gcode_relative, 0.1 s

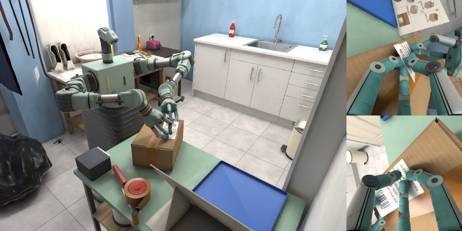R 636 -126 927, 44 41 -80, -59 -55 -60, 10, tips 0 -14 147, 11 5 146, -11 5 146. L 593 -47 938, 71 -62 -32, 16 -30 94, 0, tips 0 8 147, 5 -3 146, -5 -3 145. Base. Camera 1230 -788 1544, -56 66 -50, 76 65 1

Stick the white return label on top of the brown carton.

T1 G91 G1 X0.0 Y0.0 Z0.0 A0.0 B0.0 C0.0 S23.3
T1 M100 (index) 0.9 1.4 -0.4
T1 M100 (middle) -0.9 0.5 -0.1
T2 M100 (thumb) 0.0 7.7 4.8
T2 M100 (index) 8.9 -5.6 6.9
T2 M100 (middle) -8.7 -5.4 6.8
